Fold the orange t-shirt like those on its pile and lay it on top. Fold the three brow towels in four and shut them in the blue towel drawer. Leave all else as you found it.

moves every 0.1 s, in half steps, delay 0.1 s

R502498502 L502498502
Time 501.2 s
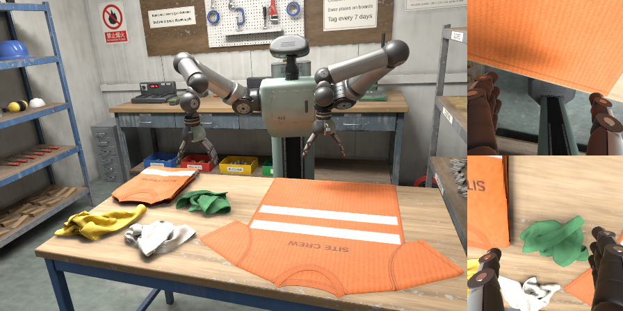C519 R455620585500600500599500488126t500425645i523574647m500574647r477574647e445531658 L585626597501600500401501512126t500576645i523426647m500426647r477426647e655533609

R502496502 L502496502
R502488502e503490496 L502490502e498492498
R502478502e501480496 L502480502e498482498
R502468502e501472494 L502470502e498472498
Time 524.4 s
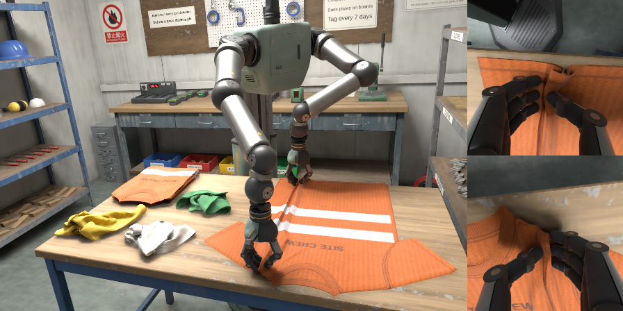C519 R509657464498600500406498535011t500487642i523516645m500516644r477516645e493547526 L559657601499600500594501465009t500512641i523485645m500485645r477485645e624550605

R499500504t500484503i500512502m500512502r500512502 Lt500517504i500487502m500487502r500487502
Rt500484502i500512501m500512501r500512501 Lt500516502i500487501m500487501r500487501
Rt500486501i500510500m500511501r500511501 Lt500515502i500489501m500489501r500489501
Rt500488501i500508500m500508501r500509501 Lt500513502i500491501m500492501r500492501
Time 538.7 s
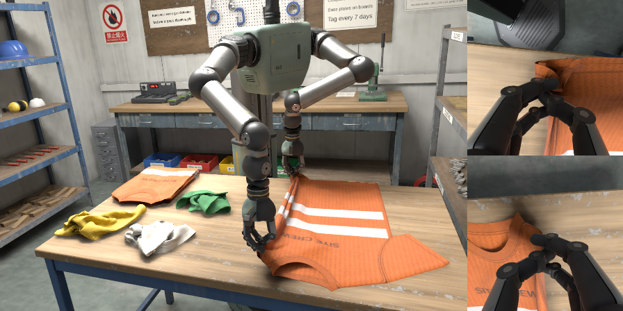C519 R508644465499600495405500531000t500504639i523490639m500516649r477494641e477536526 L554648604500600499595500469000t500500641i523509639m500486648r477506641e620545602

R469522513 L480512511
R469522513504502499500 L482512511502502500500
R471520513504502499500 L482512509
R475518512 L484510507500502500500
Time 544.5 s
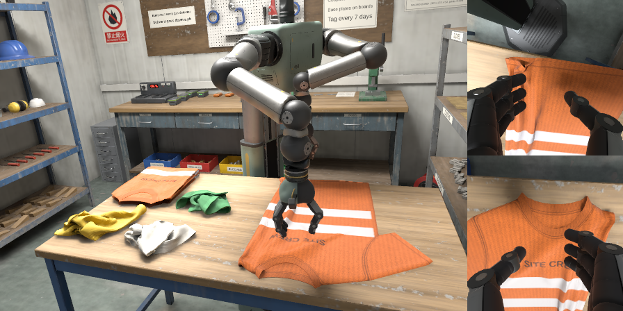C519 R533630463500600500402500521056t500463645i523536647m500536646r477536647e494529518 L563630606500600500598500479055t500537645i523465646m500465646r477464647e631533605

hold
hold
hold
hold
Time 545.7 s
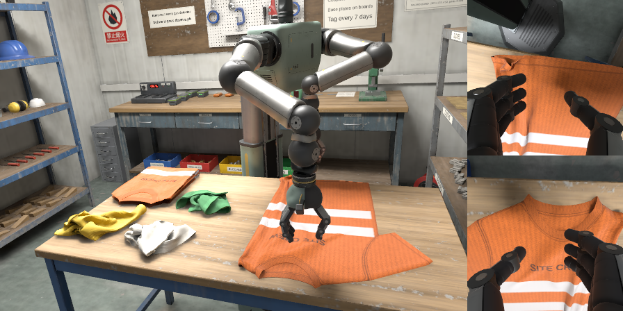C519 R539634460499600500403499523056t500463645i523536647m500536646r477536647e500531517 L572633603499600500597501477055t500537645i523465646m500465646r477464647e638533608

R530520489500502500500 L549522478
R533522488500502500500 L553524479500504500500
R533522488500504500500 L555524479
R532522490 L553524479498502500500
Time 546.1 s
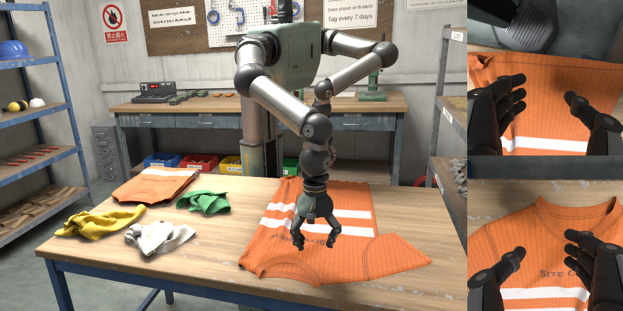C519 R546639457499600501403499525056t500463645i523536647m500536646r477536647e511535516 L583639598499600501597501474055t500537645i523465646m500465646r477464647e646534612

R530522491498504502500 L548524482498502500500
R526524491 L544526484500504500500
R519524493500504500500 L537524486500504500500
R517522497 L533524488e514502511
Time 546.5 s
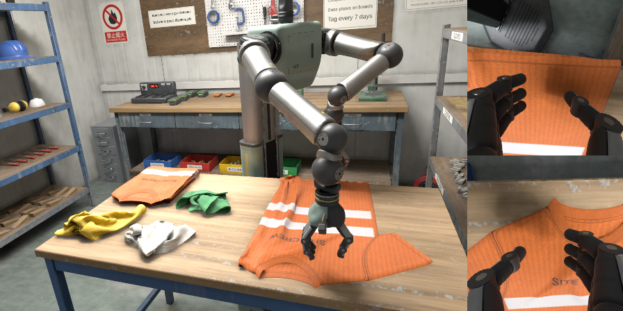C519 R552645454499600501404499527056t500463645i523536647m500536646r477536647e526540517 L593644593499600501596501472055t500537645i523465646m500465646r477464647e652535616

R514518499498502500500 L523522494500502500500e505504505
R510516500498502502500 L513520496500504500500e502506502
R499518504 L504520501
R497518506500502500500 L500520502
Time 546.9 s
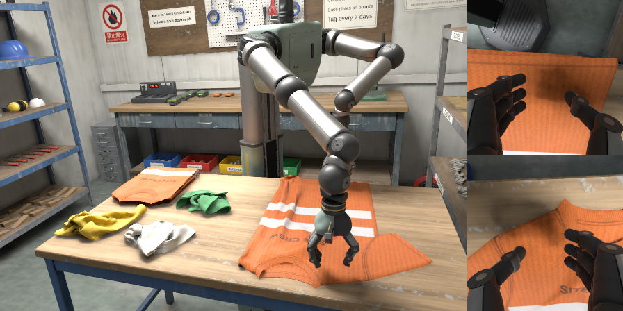C519 R555649453498600501404498529056t500463645i523536647m500536646r477536647e541548522 L598649591499600501595501470055t500537645i523465646m500465646r477464647e653536618

R497518508 L500522502
R499518508 L500520502
R499518506 L499520504
R499516508 L500518502
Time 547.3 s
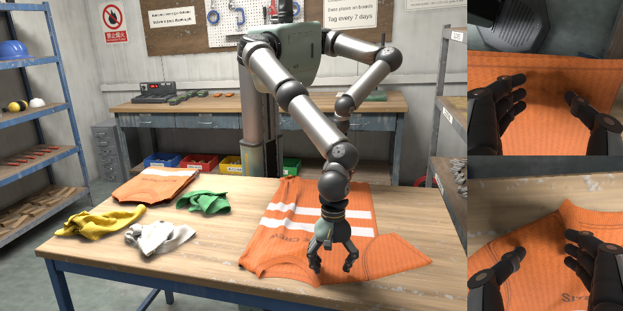C519 R555654453499600501405498530056t500463645i523536647m500536646r477536647e542551523 L598654591499600501595501470055t500537645i523465646m500465646r477464647e652540618

R499512508 L500514502
R497508506 L500510502
Lm500499500
hold
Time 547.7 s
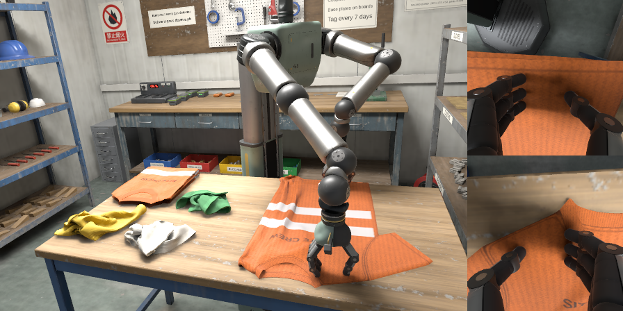C519 R555657453499600501405499530056t500462645i523536646m500536646r477536647e542553524 L598657591499600500595501470055t500537645i523465646m500465646r477465647e651542618

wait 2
Rt500508499i500496500m500496500r500496500 Lt500493499i500503500m500503500r500504500
Rt500516497i500492499m500492499r500492499 Lt500485497i500508499m500508499r500508499
Rt500522494i500488498m500488498r500488498 Lt500478495i500511498m500511498r500512498
Rt500527491i500484497m500484497r500484497 Lt500473492i500516497m500516497r500516497
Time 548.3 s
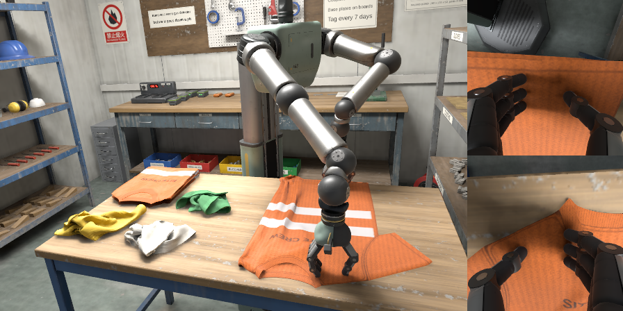C519 R555657453499600501405499530049t500467644i523534646m500533646r477533646e542554524 L598657591499600500595501470049t500533644i523467646m500467646r477466646e651542618

Rt500518495 Lt500481494r500513498
R501500508t500506500i500493500m500493500r500493500 Lt500492499i500508500m500508500
Rt500498503i500498501m500498501 Lt500500502i500502501m500502501r500503501
Rt500491505i500503502m500503502r500503502 L501500504t500508505i500497502m500497502r500497502
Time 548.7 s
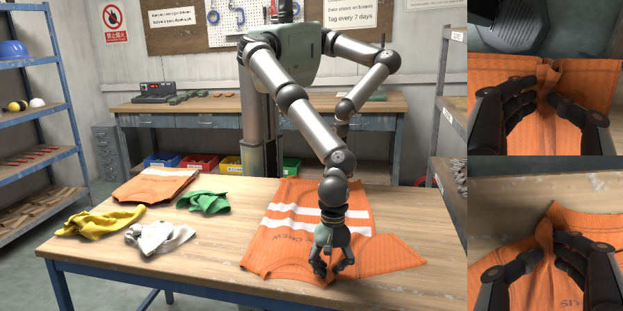C519 R555657453499600501405498530012t500489638i523519644m500519644r477519644e542554525 L598657591499600501595501470012t500511638i523481644m500481644r477481644e651542618

Rt500485505i500507502m500508502r500507502 Lt500515505i500492502m500492502r500492502
Rt500484504i500509502m500509502r500509502 Lt500517505i500490502m500490502r500491502
Rt500486503i500509502m500509502r500509502 Lt500515503i500490502m500490502r500490502
Rt500488502i500508501m500508501r500508501 Lt500513503i500492502m500491502r500492502
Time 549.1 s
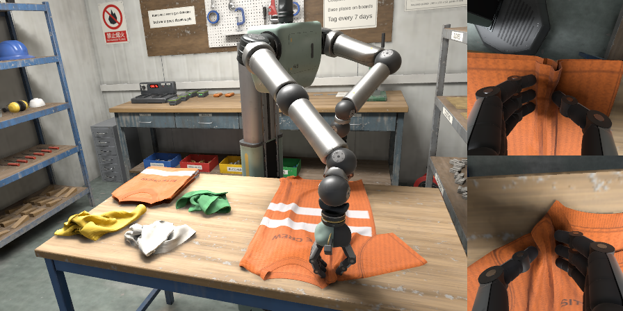C519 R555657452499600501405499530027t500479643i523523645m500523646r477523646e542554524 L598657591499600500595501470026t500521643i523477645m500477645r477477645e652542618

Rt500490502i500506501m500506501r500506501 Lt500511502i500494501r500493501
Rt500491501i500505501m500505501r500505501 Lt500509501i500495501m500495501
Rt500498501i500502501m500502501r500501501 Lt500502500i500499500m500499500r500499500
Rt500509498i500496499m500496499r500495499 Lt500492498i500504499m500504499r500505499
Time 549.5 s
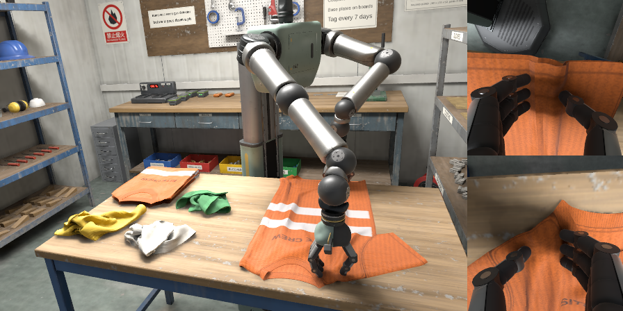C519 R555657453499600501405499530043t500469645i523530646m500530647r477530647e542554524 L598656591499600500595501470042t500530645i523470647m500471647r477470647e652542618

Rt500521494i500490498m500489498r500489498 Lt500480495i500510498m500510498r500511498
Rt500531488i500484496m500483496r500483496 Lt500470489i500516496m500516496r500517496
Rt500530486i500482495m500482495r500482495 Lt500469486i500518495m500517495r500517495
Rt500520492i500486497m500487497 Lt500479491i500514497m500514497r500514497
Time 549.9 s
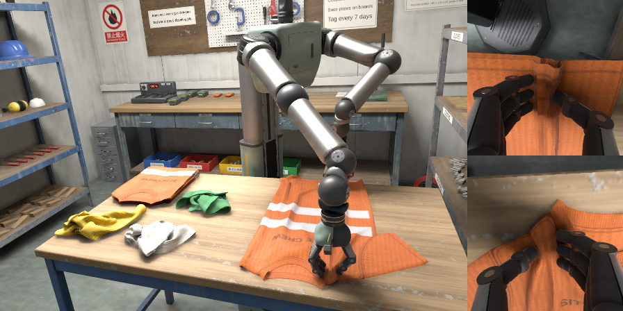C519 R555657453499600501405499530019t500484641i523522645m500521645r477521645e542554524 L598657591499600501595501470020t500516641i523478645m500478645r477479645e651542618

Rt500506499i500493499m500493499r500493499 Lt500493499i500507499m500507499r500507499
Rt500499504i500498502m500496501r500497501 Lt500501504i500502502m500505501r500502502
Rt500495505i500500502m500498501r500500502 Lt500506505i500499502m500503501r500499502
Rt500494504i500501501m500499501 Lt500506505i500498502m500502501
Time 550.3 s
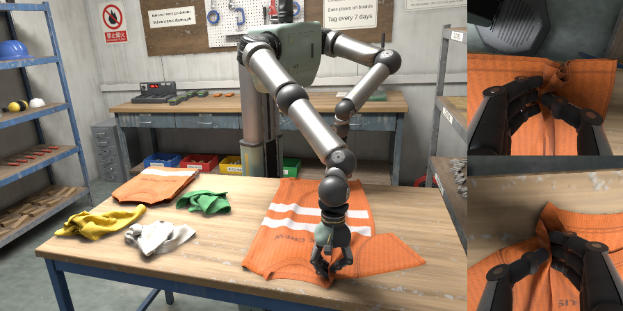C519 R555657453499600501405498530002t500495637i523513644m500515644r477513644e542554524 L598657591499600501595501470001t500503637i523488643m500485644r477488643e651542618

Rt500491504i500503501m500502501r500503501 Lt500510505i500496502m500498501r500496502
Rt500487505i500506502m500505502r500506502 Lt500514505i500493502m500495502r500493502
Rt500487504i500507502m500506502r500508502 Lt500514504i500492502m500493502r500492502
Rt500488503i500507502m500507502r500508502 Lt500514504i500492502m500493502r500491502
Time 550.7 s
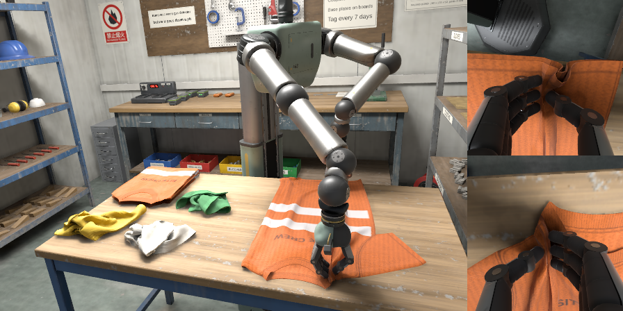C519 R555657453499600501405499530010t500487642i523514645m500515645r477514645e542554524 L598657591499600501595501470008t500511642i523486645m500485645r477487645e652542618

Rt500490502i500507502 Lt500513503i500493501m500494501r500493501
Rm500506501r500506501 Lt500512503i500494501m500495501r500494501
Rt500493501i500506501m500505501 Lt500511502i500495501m500496501r500495501
Rt500499500i500502500m500501500r500501500 Lt500504501i500498500m500499500r500498500
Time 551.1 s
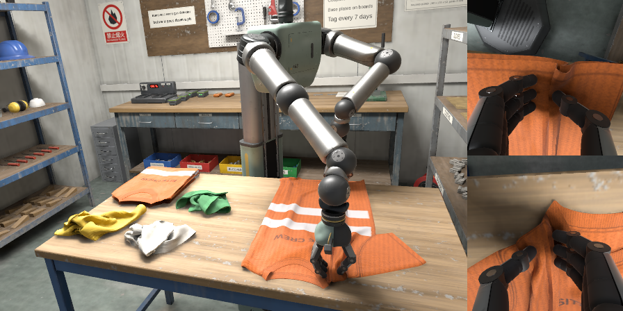C519 R555657453499600501405499530025t500478645i523520646m500520646r477520646e542554524 L598656591499600500595501470023t500520644i523479646m500479647r477479646e651542618

Rt500508498i500496499m500495499r500495499 Lt500494499i500504499m500504499r500504499
Rt500520493i500490497m500490497r500489497 Lt500483494i500510497m500510497r500510497
Rt500529486i500484495m500484495r500484495 Lt500473488i500515495m500515495r500515495
Rt500528485i500484495m500484495r500484495 L499504504500500502500t500472485i500516494m500516494r500516494
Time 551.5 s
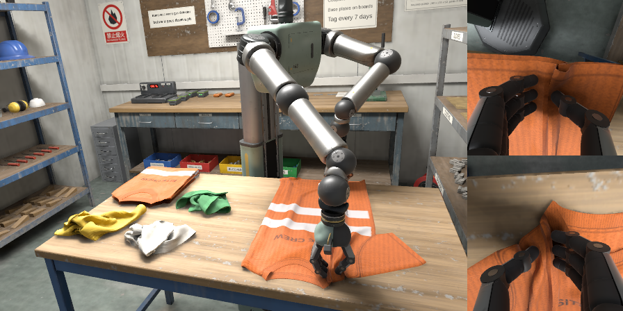C519 R555657453499600501405499530011t500486642i523515644m500515645r477515645e542554524 L598657591499600501595501470012t500514642i523484645m500484645r477483645e651542618

Rt500519490m500488496 Lt500480489i500512496m500513496r500512496
Rt500513494i500492498m500490497r500492498 Lt500488495i500507499m500511497r500507499
Rt500510496i500494499m500491498r500494499 L500500502t500493498i500503500m500510498r500503500
Rt500514494i500492498m500488497r500492498 Lt500491496i500503500m500512496r500505499
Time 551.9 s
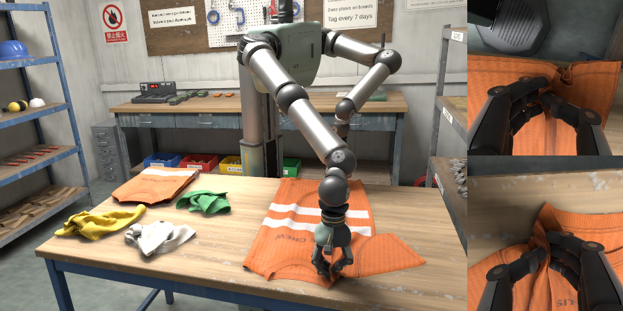C519 R555657453499600501405499530002t500493640i523510644m500513645r477510644e542554524 L598657591499600500595501470000t500503638i523494642m500486645r477492643e652542619

Rr500492497 L500502502t500492497i500502500m500512497r500505499
Rt500519489i500488495m500485494r500488495 Lt500485492i500507498m500516495r500509497
Rt500521488i500487495m500484494r500487495 Lt500484491m500517494r500510496
Rt500521487m500483493 Lt500482489i500508497m500519493r500511496
Rr500487494 Lt500482489r500510496
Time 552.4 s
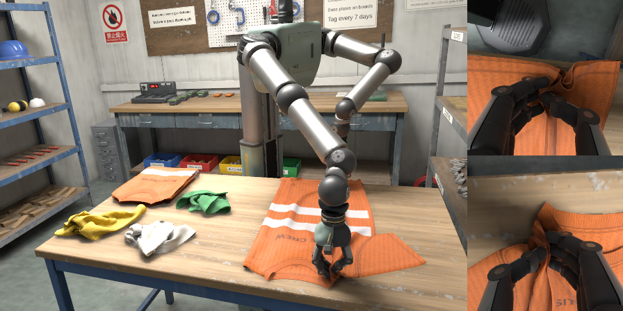C519 R555657453499600501405499530002t500493640i523509645m500513645r477510645e542554524 L598657591498600500595502470000t500502639i523498642m500486646r477494643e652542619

Rt500522487i500487494r500486494 Li500506498r500510496
Lt500482488m500520492
Lt500481488m500521492
Lr500510495
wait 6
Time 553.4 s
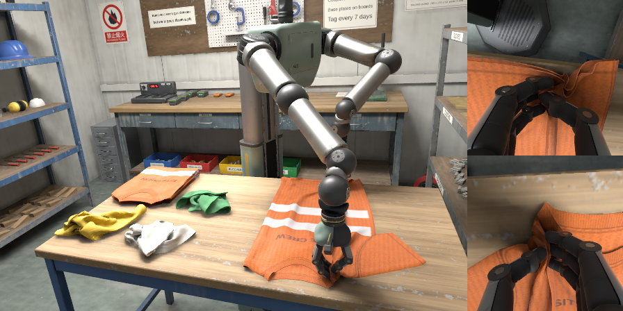C519 R555657453499600501405499530002t500493641i523509645m500513646r477509645e542554524 L598657591498600500595502470000t500502639i523502641m500485646r477495644e652542619

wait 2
R497498508498500498500e491492494 L498502502498500498500m500522492
R495494507e480480486 L497498504
R486490510496502497500m500482493e467474480 L493496505500500498500t500481488i500503499
R484482511494502499500 L491492504502500498500
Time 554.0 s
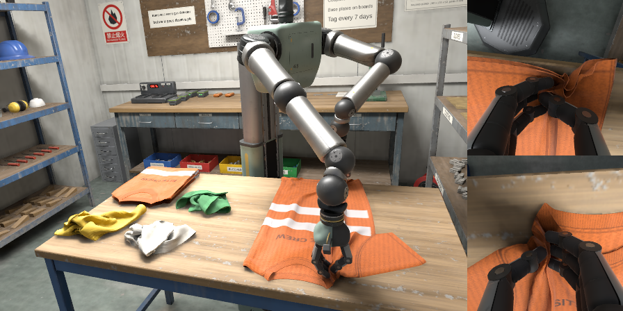C519 R555657453500600500405500530002t500493641i523508645m500513646r477509645e540551523 L598656591499600500595501470000t500500639i523502641m500485647r477498642e652542618

R479472514494502501500 L487488506502502500500i500503499m500523491r500508497
R475466516493500503500i500487494 L486484508502502500500t500483489i500503499m500524490
R473464515493502503500t500523486 L484482509504502501500m500525490
R472462517492502501500 L484480509504504501500i500503499m500526489r500507497
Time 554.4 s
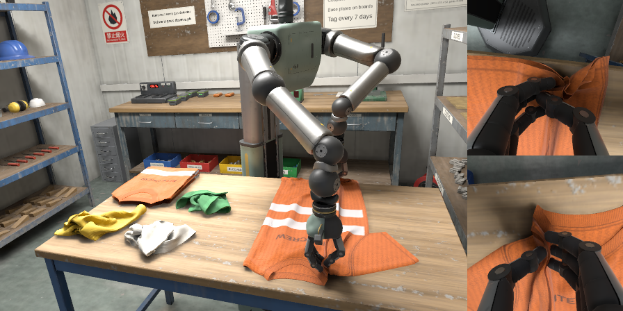C519 R550652454499600495405500531002t500493641i523508645m500513646r477509645e524542517 L595654592499600502595501469000t500496637i523505640m500484648r477501642e650541617

R468462519492502501500 L484480509504504503500t500485490
R466460518490504500500m500481492 L480478509506502503500
R464458520489504502500 L480476511506502501500r500506497
R462456520489504502500 L477476512506504501500t500485490m500527488
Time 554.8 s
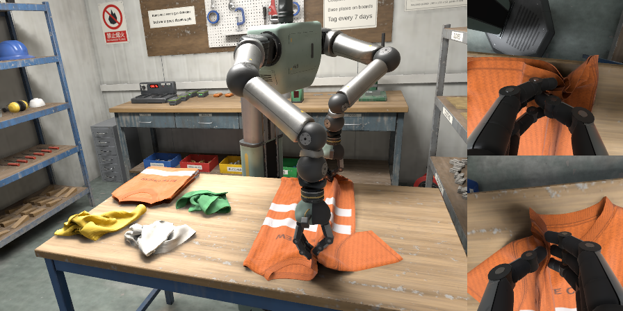C519 R543644458498599488406502533002t500493641i523508645m500513646r477509645e505534516 L591649594498600506594504467000t500495637i523507640m500483649r477503641e649539616

R459454523489504502500 L477476512506504503500i500501500
R459452523487504502500 L477474512506504503500
R459452523487504502500 L479474513506504503500i500502499m500528488
R457450525487504502500 L477472514506504503500t500485489m500529488r500505498
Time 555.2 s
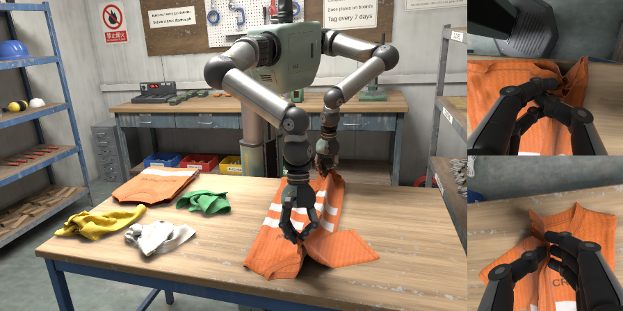C519 R534634461496598479407504536002t500493641i523508645m500513646r477509645e489528519 L586644596497599510593507464000t500494638i523507640m500483649r477504641e647537614

R457450527487504502500 L477472514506504503500e486482487
R459450527488504500500 L477474516506504503500i500501500e484484487
R457452527487504502500 L477472516506504503500
R457450527487504502500 L477472516508504503500r500505497
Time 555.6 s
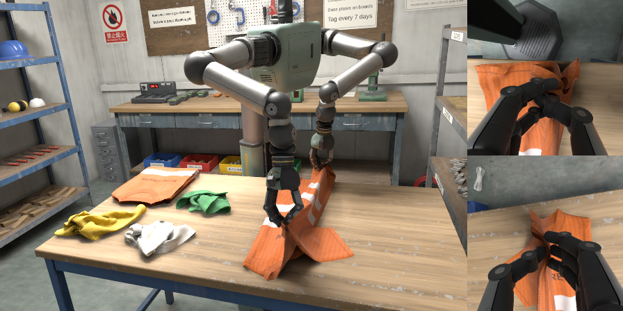C519 R524623466495595470408507538002t500493641i523508645m500513646r477509645e475524526 L581638598495599514592511462000t500494637i523508639m500483650r477505641e645534612

R458450529487504502500 L477474516508504503500m500529487
R460452527487504502500 L477474516506504503500t500485489
R460452527487504502500 L479472516506504503500i500501500
R462452530488504500500 L481474517506504503500r500504498
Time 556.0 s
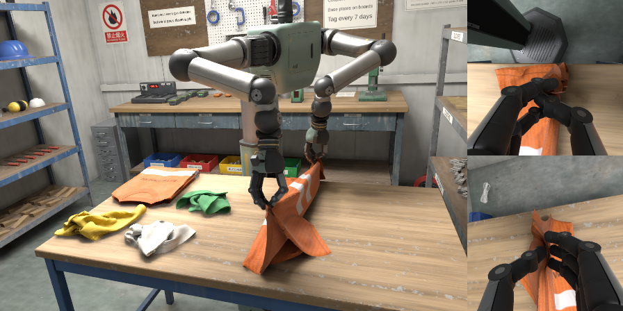C519 R515613472493592461409510540002t500493641i523508645m500513646r477509645e462522534 L576633601493598519590515459000t500493637i523509639m500483650r477506641e643532610

R462456530488504500500 L481474517506504503500m500530487
R465456526488504500500 L481476517506504501500
R467458526489504502500 L483478515506504501500r500505498
R471460527489504502500 L483478515506504503500e487482492
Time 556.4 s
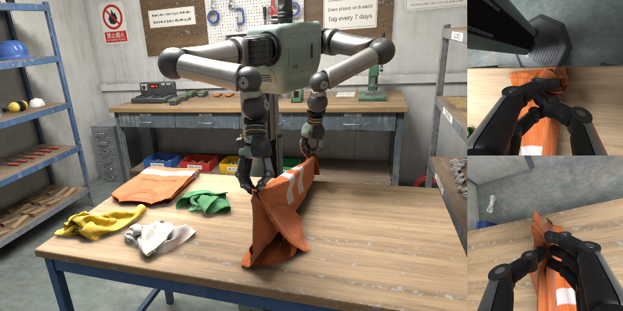C519 R507604477492588453410513541002t500493641i523508645m500513646r477509645e452521544 L571627604492597524589518457000t500493637i523509639m500483650r477506641e641530609

R473462526490502500500e470504539 L485480516t500485489i500501499e491470494
R473464524490502500500 L485482516504502503500m500531486r500505497e491472494
R476470522492502501500 L487484514504502503500e489484492
R480472521492502501500e483484527 L488482512504502503500t500484489i500501500e494494497
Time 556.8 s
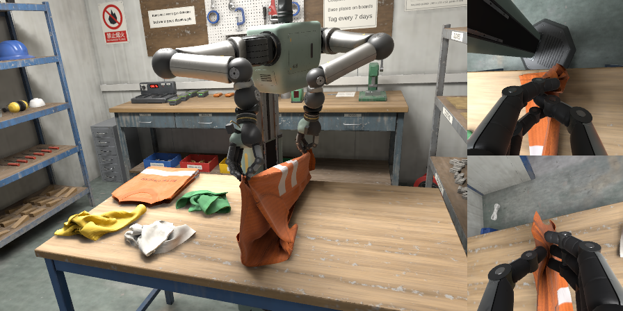C519 R501596482490584447411516542002t500493641i523508645m500513646r477508645e445521553 L568623607491596527587521456000t500493638i523510639m500483650r477506641e639525607

R483476517494502501500e486478524 L492486511504502503500m500532486e497498495
R485480516496502501500e491484519 L494488511r500506497
R492486509496502499500 Lt500484488i500501500m500533486
Lt500483488i500502500
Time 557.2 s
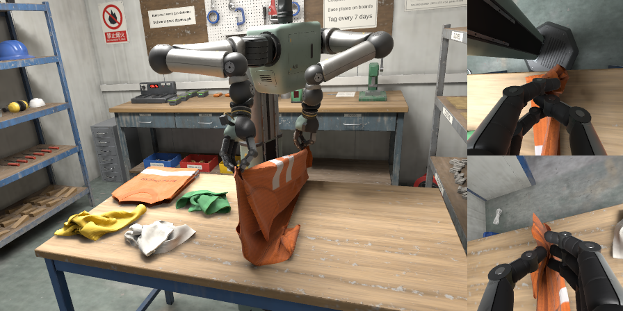C519 R498591485489582444411517543002t500493641i523508645m500513646r477508645e442518558 L566620608490595529586523455000t500493638i523511639m500482651r477506641e639524607

Lm500534485
Lt500482487r500507497
L499500504i500502499m500535484r500508496
Lt500482486
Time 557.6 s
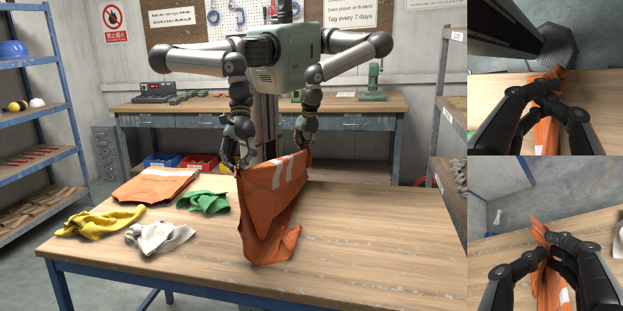C519 R498591485489582444411518543002t500493641i523508645m500513646r477508645e442518559 L566620608490595529586523455000t500492639i523512639m500482651r477507642e638524607

hold
Lm500536484
Lt500480485
hold
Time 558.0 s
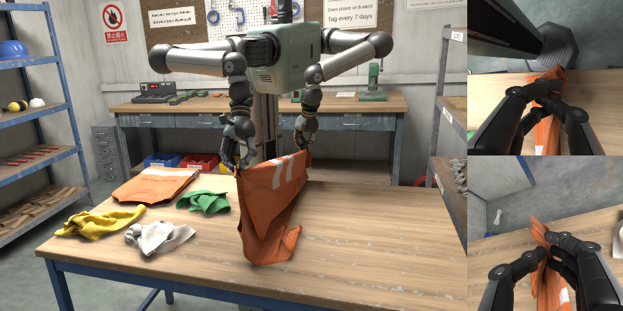C519 R498591485489582444411518543002t500493641i523508645m500513646r477508645e442518559 L566620608490595529586523455000t500493640i523513638m500481651r477507642e638524607

Lm500537484
hold
hold
Li500501500
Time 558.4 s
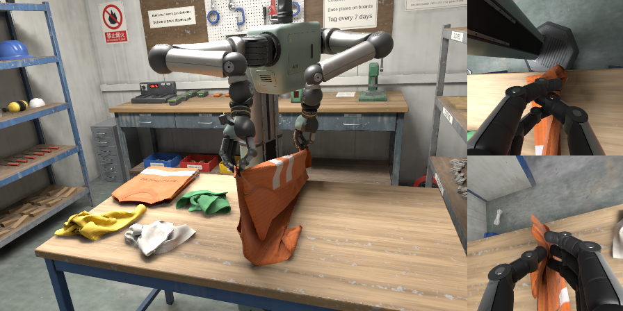C519 R498591485489582444411518543002t500493641i523508645m500513646r477508645e442518559 L566621608490595529586523455000t500492640i523513638m500481652r477508642e638524607

hold
hold
Lr500508496
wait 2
Lt500480484
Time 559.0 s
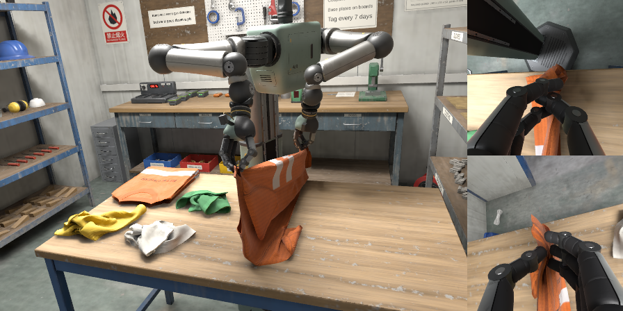C519 R498591485489582444411518543002t500493641i523508645m500513646r477508645e442518559 L566621608490595529586523455000t500493641i523514638m500481652r477508642e638524607

Lm500538483
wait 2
R504500499500500500500 L504502503
R509506496502498500500 L506504499
R512512490504498501500 L507506495498498498500
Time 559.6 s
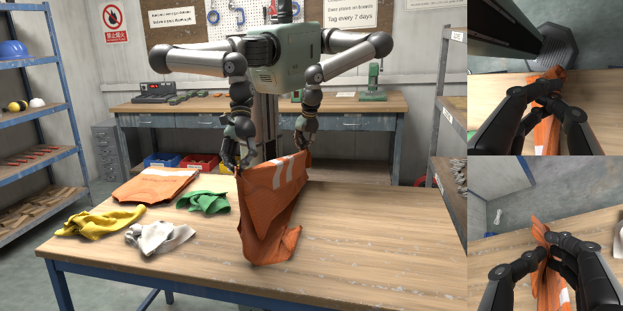C519 R498592485490582444411518543002t500493641i523508645m500513646r477508645e442518559 L566621608490595529586523455000t500493641i523514638m500481652r477508642e638524607

R514516488 L507508495
R517518487504500501500 L509510496498498498500
R519518487504498501500 L511512496496498499500
R521520486504498501500 L513512494496498499500
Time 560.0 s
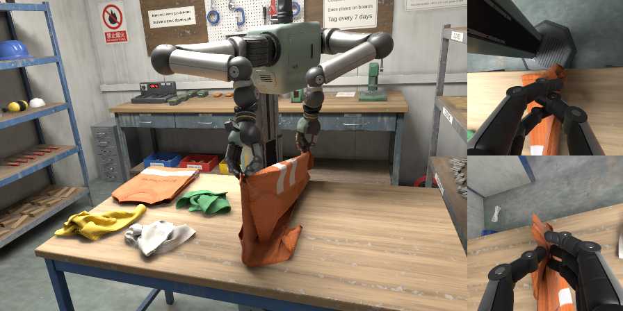C519 R502596481490584447411516542002t500493641i523508645m500513646r477508645e445518553 L568623606491596527587521456000t500493641i523514638m500481652r477508642e639525607

R521522486504498501500 L513512494496498497500
R523524484504498501500 L514514492496498497500
R524524482506498501500 L514514492496496497500
R526526480506498499500 L516514491496496497500
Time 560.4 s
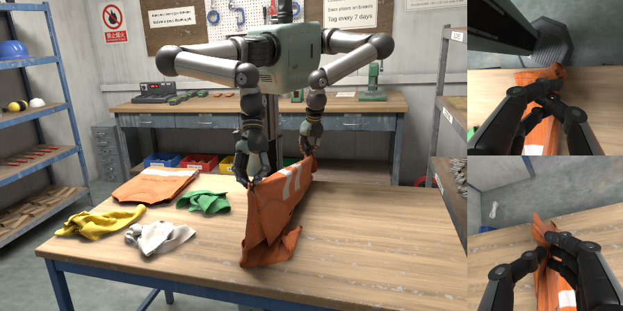C519 R507602478490586450410514541002t500493641i523508645m500513646r477508645e450519547 L571626604491597524588519457000t500493641i523514638m500481652r477509642e640525608

R530528481506498499500 L518516491496498497500
R530530481506496501500 L518516491494498497500
R530528479506496501500 L518516491494496497500
R532530479506498501500 L518518489494496497500
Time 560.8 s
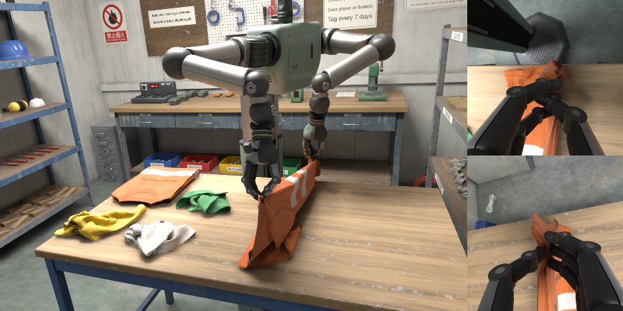C519 R513609473491588454409511540002t500493641i523508645m500513646r477508645e457521539 L574630601493597521589516458000t500493641i523514638m500481652r477510641e641526608

R534532480506498501500 L520518489496496497500
R534532480506496499500 L520518489496496499500
R534532480506496499500 L520518491494496499500
R534532482508498501500 L520518491494496497500
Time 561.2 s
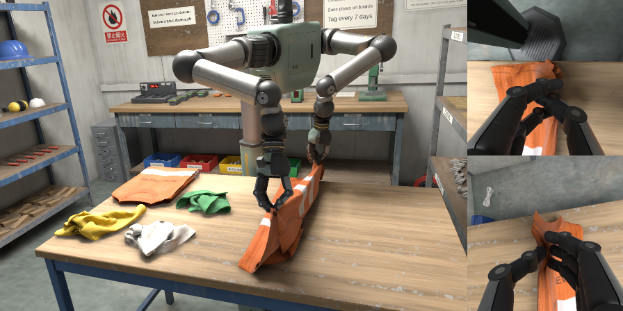C519 R520616468492591459408509538002t500493641i523508645m500513646r477508645e465523532 L579634598494598518591513460000t500492641i523514638m500481652r477511641e643528609

R536532480508498501500 L522518490494496497500
R536534478506496499500i500487494e552508469 L522518490494496497500
R536534480506496499500e552510473 L522518490494496497500
R536530480506498499500 L520518491494496497500
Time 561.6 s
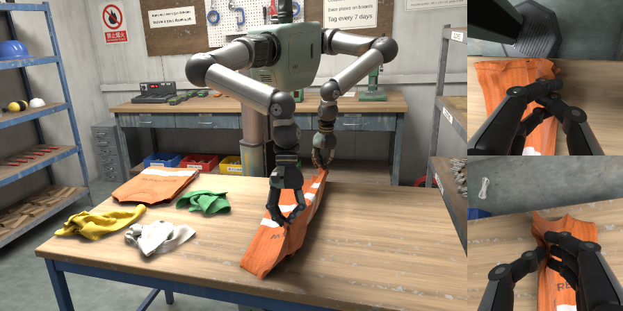C519 R528625463492593464407506537002t500493641i523508645m500513646r477508645e475526525 L584638595495599514592510462000t500493641i523514638m500481652r477511640e644529611

R535534484508498501500 L520518491494496499500
R538532482506496501500 L522518492494498499500
R537532484506496499500 L524516492494498497500
R535532486506498499500 L522516492494496497500t500480484
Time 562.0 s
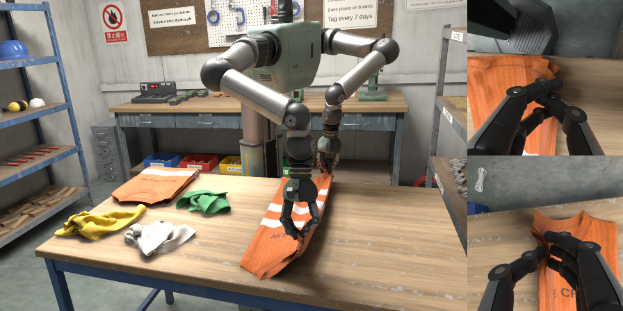C519 R536632458492595469406504535002t500493641i523507645m500513646r477508645e487529520 L588642593496599510593507464000t500493641i523514638m500481652r477511640e646531612

R533530484506498499500 L519516493496496499500
R535528484506496499500 L519516493496496499500
R535528488506496501500 L521516494494496497500
R532528490506498501500 L519514493494498497500
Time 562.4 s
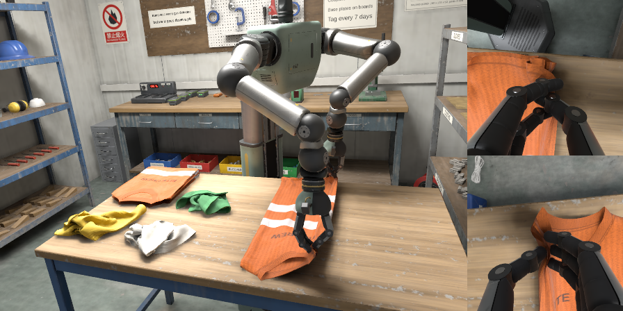C519 R544640455493596475406502533002t500493641i523507645m500513646r477508645e499534517 L593646590498600507594505466000t500492641i523514638m500481652r477511640e648533613

R530526489506498499500 L519514493496498499500
R531524487504498499500 L519514495496496499500
R528522489504498499500r500486494 L517514497496496497500r500502499
R526520492504498501500 L515512497496498497500
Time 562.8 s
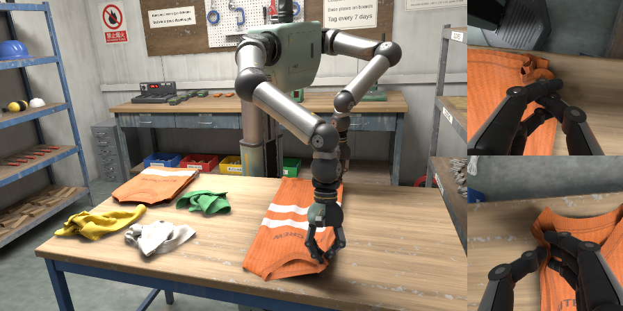C519 R551646452494598479405501532002t500493641i523507645m500513646r477509645e511539516 L597650589499600504595502468000t500492641i523514638m500481652r477514639e650534615

R523520494504498501500 L513510494496498499500r500501499
R523520494 L515508497496498499500
R521516494502498500500 L514508499496498499500e502498500
R519514497504498501500 L511508498
